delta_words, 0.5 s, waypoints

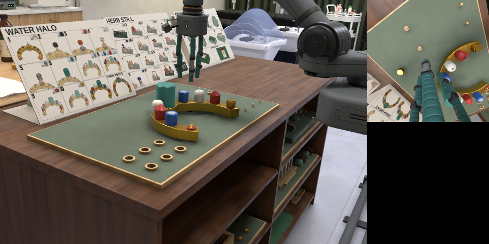R 34 312 1290, 0 100 2, 93 1 -37, 52. Base. Camera 426, 1 35 94, 100 -4 0

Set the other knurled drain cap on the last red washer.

R left 68 down 11 away 66 ccw 33 tipleft 1 B500500500
